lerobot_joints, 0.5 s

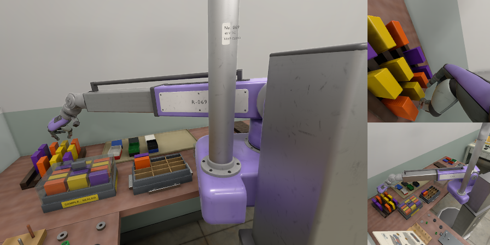R joints -67 87 303 14 -42 -63, 395 858 125, 46 20 -87, -40 92 0, 14, tips 15 25 122, 15 71 123, 6 36 87, -9 32 79, -18 32 70. Torso joints 697. Base. Camera -385 244 441, 95 2 -33, 0 -100 -5
{"j1.pos": -66.7, "j2.pos": 87.1, "j3.pos": 303.1, "j4.pos": 14.3, "j5.pos": -42.5, "j6.pos": -63.4, "grip.pos": 15, "thumb_x.pos": 15.1, "thumb_y.pos": 24.6, "thumb_z.pos": 122.0, "index_x.pos": 15.5, "index_y.pos": 70.5, "index_z.pos": 122.8, "middle_x.pos": 6.2, "middle_y.pos": 36.2, "middle_z.pos": 86.6, "ring_x.pos": -8.7, "ring_y.pos": 31.6, "ring_z.pos": 78.5, "little_x.pos": -18.2, "little_y.pos": 31.9, "little_z.pos": 70.3, "t1.pos": 697.3, "forward.pos": 0.0, "left.pos": 0.0, "turn_left.pos": 0.0}

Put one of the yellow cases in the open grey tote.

{"j1.pos": -67.0, "j2.pos": 86.6, "j3.pos": 308.7, "j4.pos": 12.8, "j5.pos": -41.3, "j6.pos": -61.6, "grip.pos": 15, "thumb_x.pos": 15.2, "thumb_y.pos": 25.1, "thumb_z.pos": 121.4, "index_x.pos": 15.4, "index_y.pos": 70.8, "index_z.pos": 122.8, "middle_x.pos": 6.0, "middle_y.pos": 36.6, "middle_z.pos": 86.4, "ring_x.pos": -8.7, "ring_y.pos": 31.6, "ring_z.pos": 78.3, "little_x.pos": -17.9, "little_y.pos": 32.0, "little_z.pos": 70.6, "t1.pos": 697.3, "forward.pos": 0.0, "left.pos": 0.0, "turn_left.pos": 0.0}
